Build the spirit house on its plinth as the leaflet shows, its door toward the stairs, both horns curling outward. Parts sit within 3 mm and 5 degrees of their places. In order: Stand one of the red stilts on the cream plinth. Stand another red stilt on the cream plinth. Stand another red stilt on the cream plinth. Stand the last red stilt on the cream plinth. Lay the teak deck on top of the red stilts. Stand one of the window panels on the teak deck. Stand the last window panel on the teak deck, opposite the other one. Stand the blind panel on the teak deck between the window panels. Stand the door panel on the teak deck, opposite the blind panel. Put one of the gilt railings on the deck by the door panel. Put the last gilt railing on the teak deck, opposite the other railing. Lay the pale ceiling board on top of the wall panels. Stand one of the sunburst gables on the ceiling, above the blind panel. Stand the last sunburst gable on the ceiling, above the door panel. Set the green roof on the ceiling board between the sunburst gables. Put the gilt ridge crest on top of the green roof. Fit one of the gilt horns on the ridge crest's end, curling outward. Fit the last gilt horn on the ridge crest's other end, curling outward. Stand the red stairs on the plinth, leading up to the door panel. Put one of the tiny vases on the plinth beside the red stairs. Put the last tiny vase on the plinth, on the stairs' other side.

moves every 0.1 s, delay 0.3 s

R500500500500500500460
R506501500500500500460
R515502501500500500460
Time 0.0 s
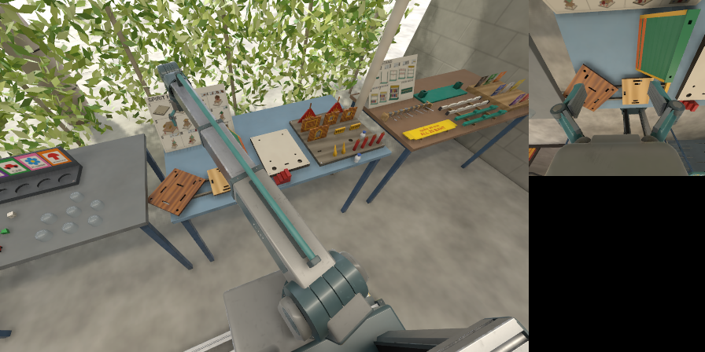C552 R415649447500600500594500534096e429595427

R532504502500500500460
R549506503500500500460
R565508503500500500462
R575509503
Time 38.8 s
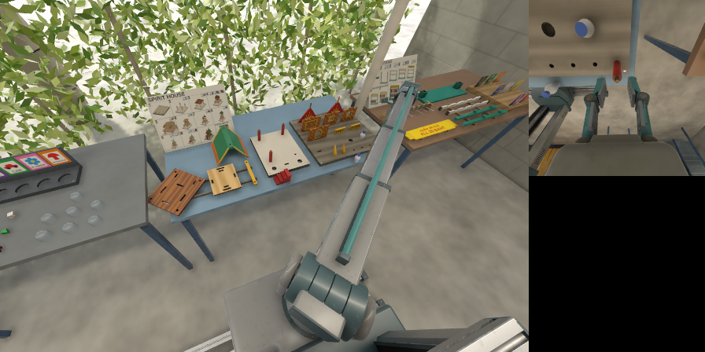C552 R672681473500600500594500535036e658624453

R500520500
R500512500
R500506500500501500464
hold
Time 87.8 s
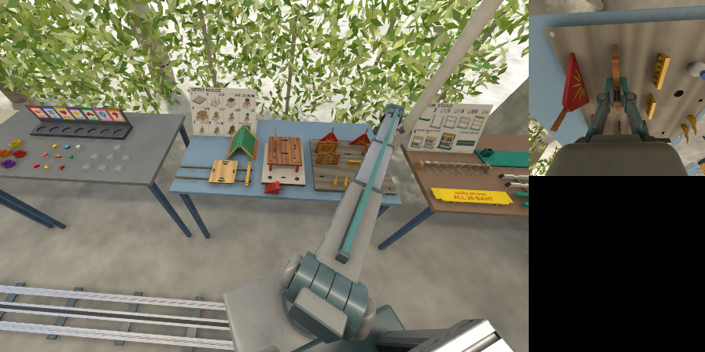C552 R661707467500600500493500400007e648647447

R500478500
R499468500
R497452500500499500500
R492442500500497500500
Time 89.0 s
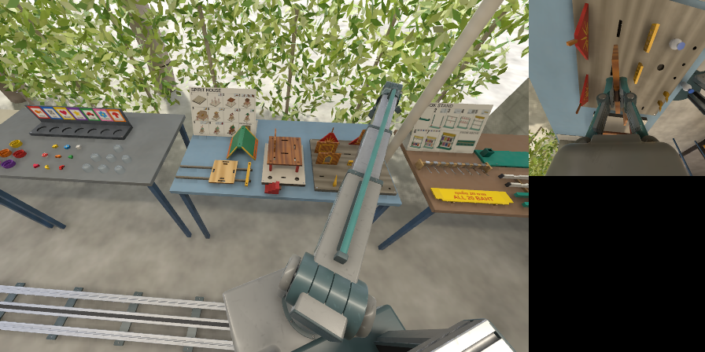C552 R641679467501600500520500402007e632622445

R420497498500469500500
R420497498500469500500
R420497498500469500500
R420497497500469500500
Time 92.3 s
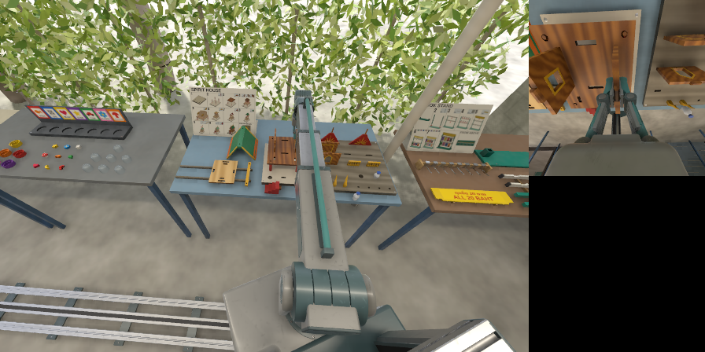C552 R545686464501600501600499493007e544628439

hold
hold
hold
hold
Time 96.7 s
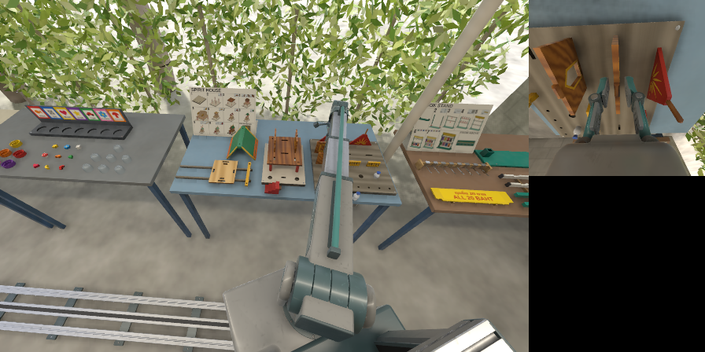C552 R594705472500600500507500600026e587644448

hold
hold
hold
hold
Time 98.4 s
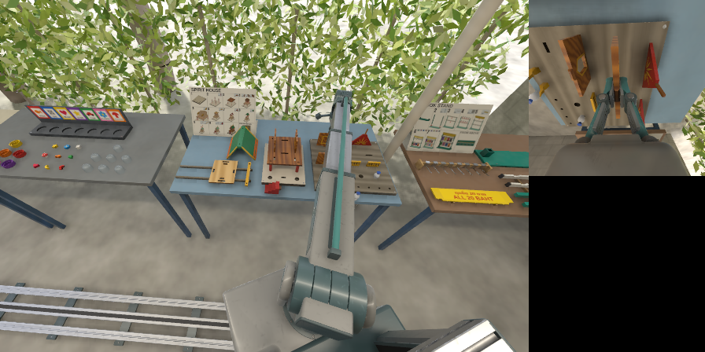C552 R592688474500600500506500600007e585633450

R448451507
R433469508
R424485509
R420495510500501500500
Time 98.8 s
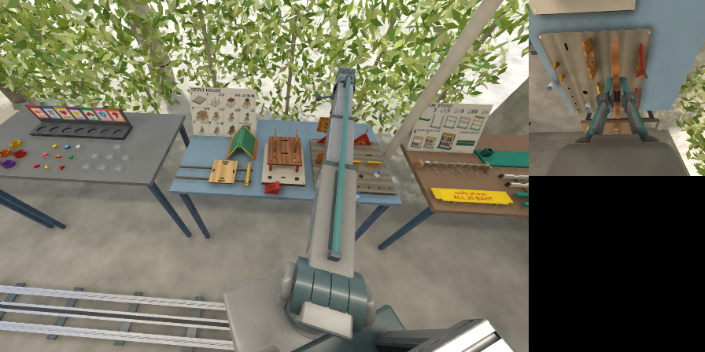C552 R587663473500600500506500600007e583610449

R419499510
R420501510
R424507509
R433516508
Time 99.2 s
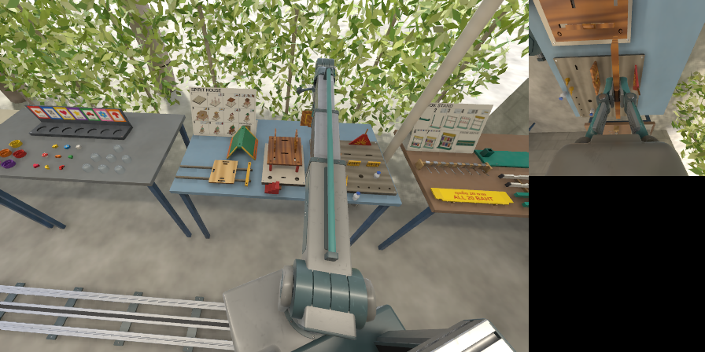C552 R562657476501600500507500600007e562603451

R451535506
R470551504
R486556502
R495550501
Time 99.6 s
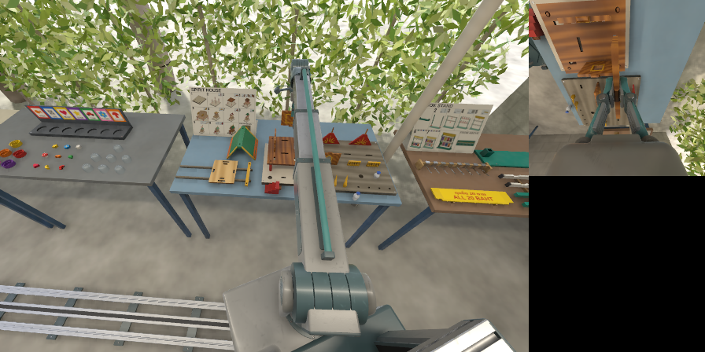C552 R540659479501600500507500600007e539605454

R499536500
R500524499
R500513500
hold
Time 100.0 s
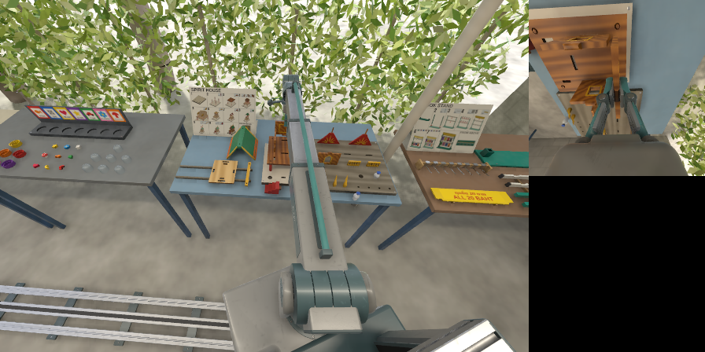C552 R530676481500600500507500600007e530620456

R500501500
hold
hold
hold
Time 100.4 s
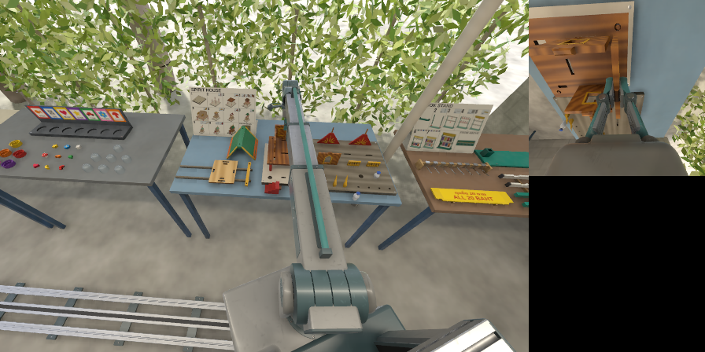C552 R532683480500600500507500600007e532625455

hold
R500500499
R500501498
R500502496
R500503496500499500500
R500504496
R500504498
R500505499
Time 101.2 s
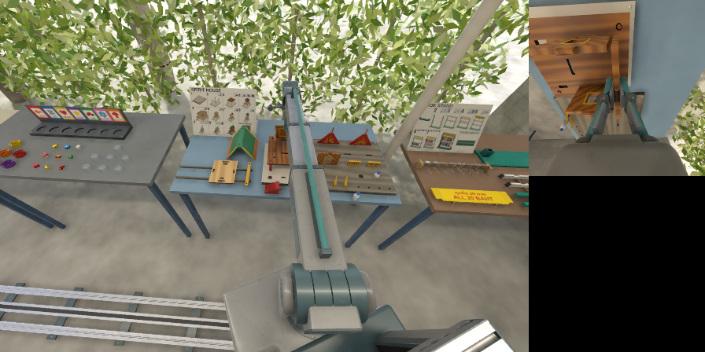C552 R532683479500600500507500600007e532625454

R500505500
R500506500
R500506500
R500505500
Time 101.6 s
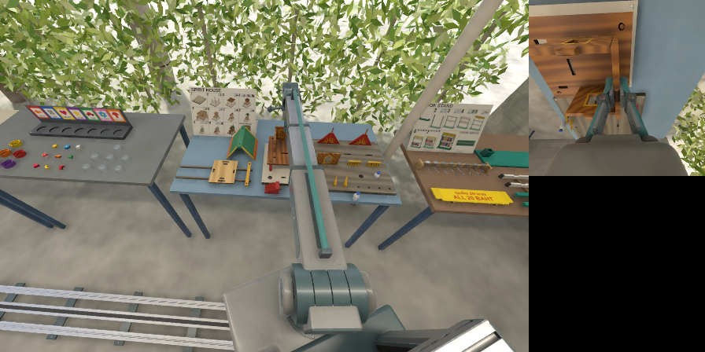C552 R532684478500600500506500600007e532627453

hold
hold
R500501500
hold
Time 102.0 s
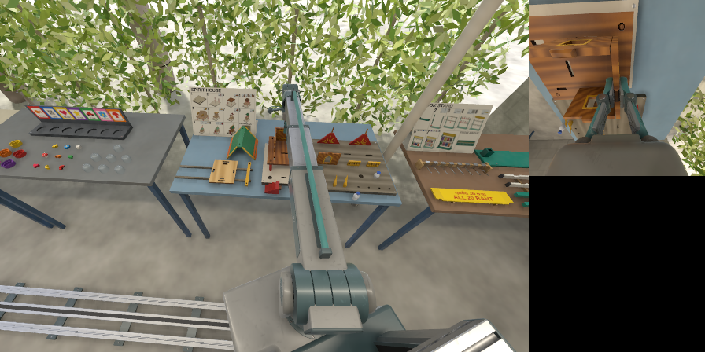C552 R532686478500600500506500600007e532628453

hold
hold
R500501500500500500515
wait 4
R500495500
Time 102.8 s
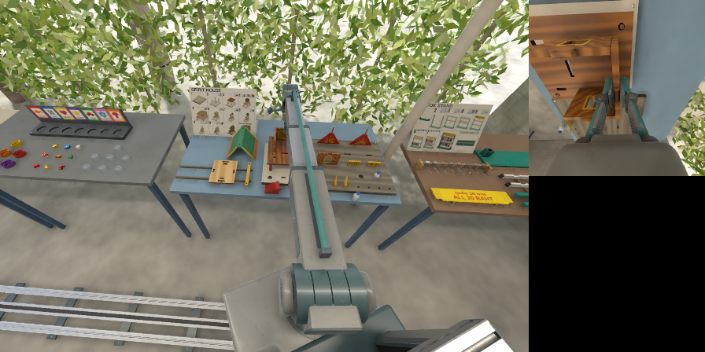C552 R532686478500600500506500600010e532629453

R500487500
R501474499
R502462499500500500504
R511460495
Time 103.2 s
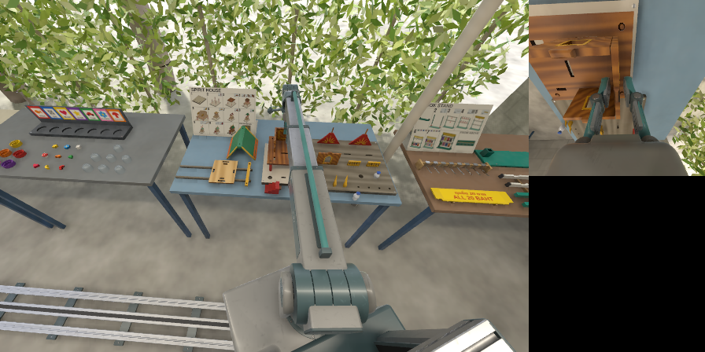C552 R532686478500600500506500600022e532629453

R523466489
R541479481
R556490474
R567497469
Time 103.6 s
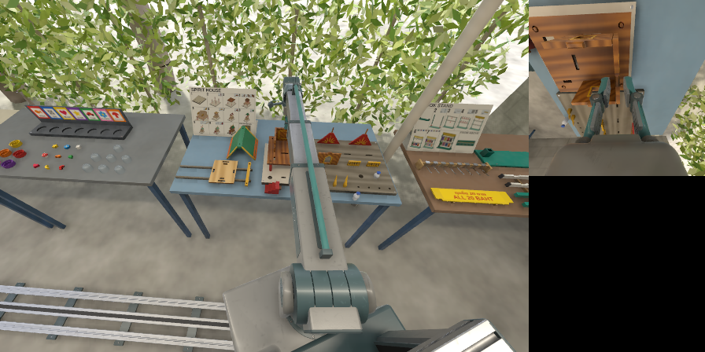C552 R533676478500600500506500600024e533619453

R571499466
R573500465
R573500465
R572506466
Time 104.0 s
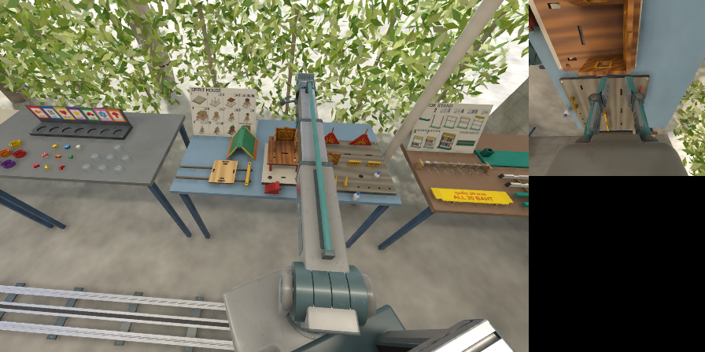C552 R546670472500600500506500600026e547615445

R570514467
R560531472
R547548478
R529556486
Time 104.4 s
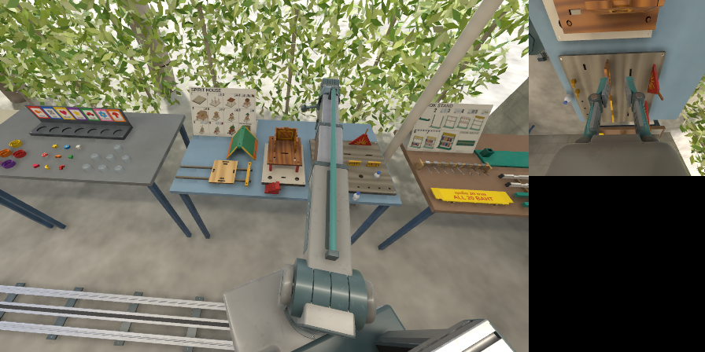C552 R574671458500600500506500600026e569615434

R515555493
R505542498
R501530500
R500517500
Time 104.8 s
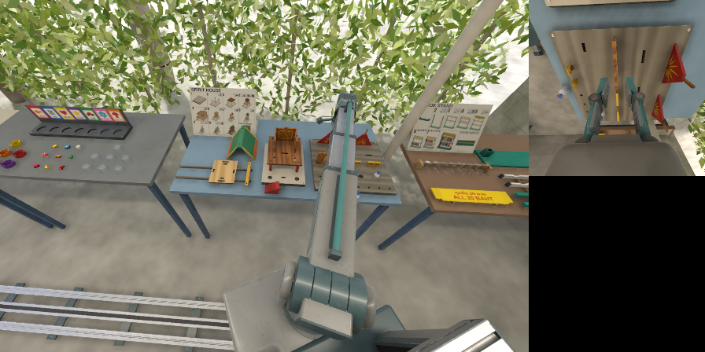C552 R590681451499600500506500600026e584627426

hold
hold
hold
hold
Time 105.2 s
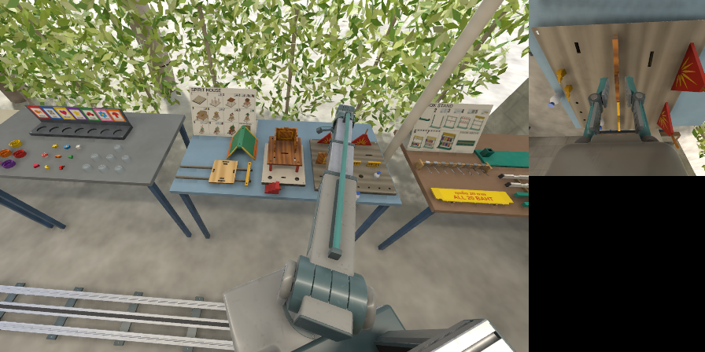C552 R593696450500600500506500600026e585637426

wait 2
R500507500
R500514500
R500521500
R499523500
R499520500
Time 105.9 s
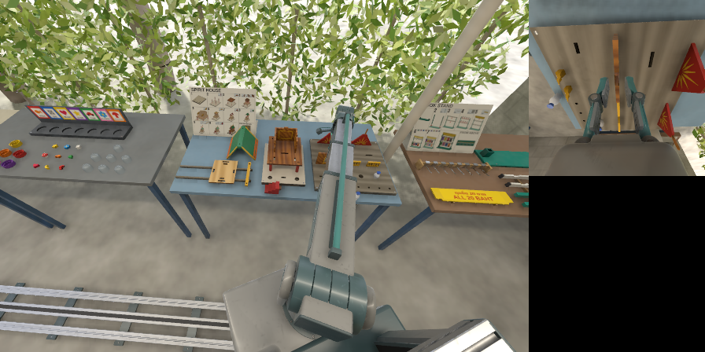C552 R593697450500600500506500600026e585638426

R500516500
R500510500
R500505500500500500474
hold
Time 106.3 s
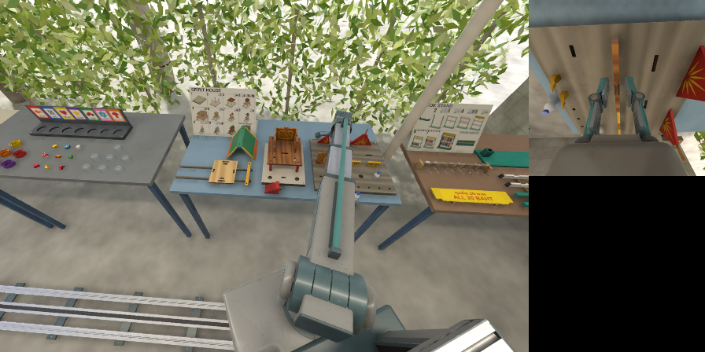C552 R592703450500600500506500600026e585644426

hold
hold
hold
hold
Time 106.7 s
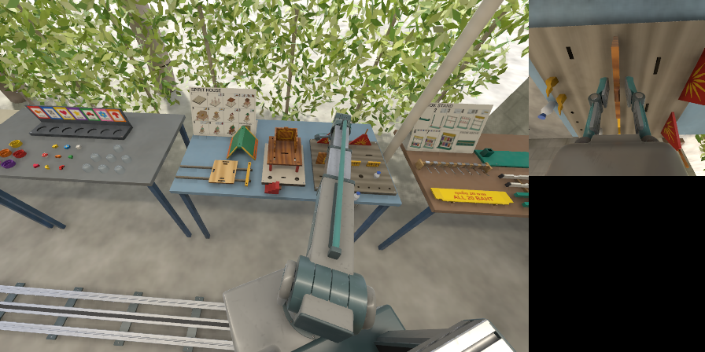C552 R592707450500600500506500600026e585646426

hold
hold
R500499500
R500495500
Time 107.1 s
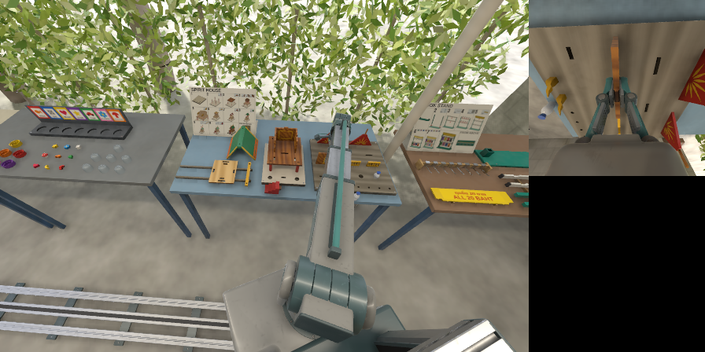C552 R592707450500600500506500600008e585646426

R500488500
R500478500
R500467500
R500451500
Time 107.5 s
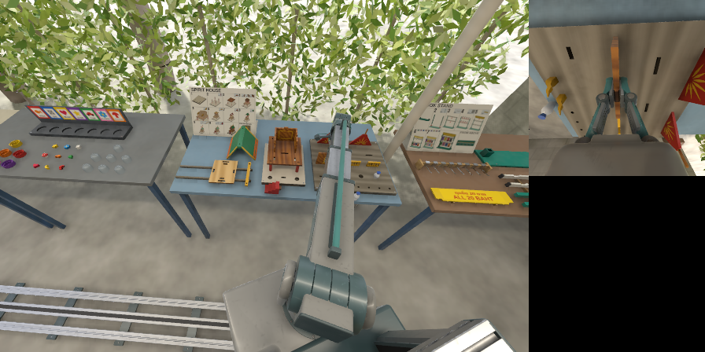C552 R592706450500600500506500600007e585646426

R500436500
R499425500
R495421500
R482425500
